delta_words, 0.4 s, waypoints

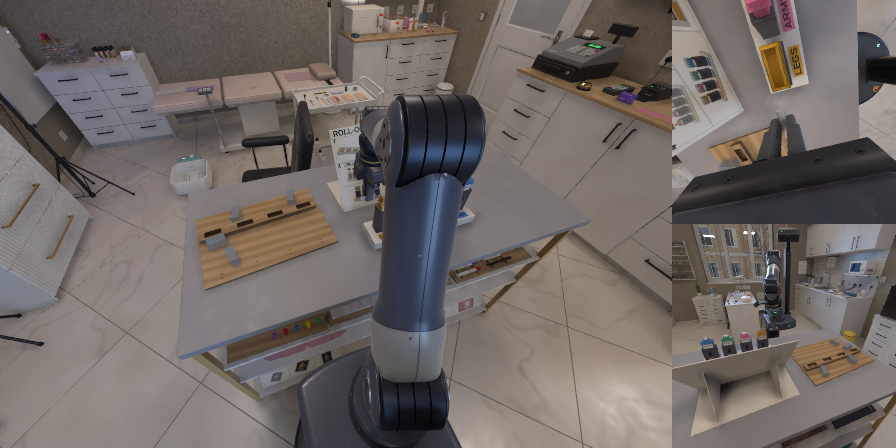R 94 501 573, 0 100 0, 35 0 -94, 11. Base. Head -18 48. Camera 1575, 0 74 67, 100 0 0

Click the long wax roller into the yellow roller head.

R right 66 up 29 away 14 cw 2 close 11 B500500500
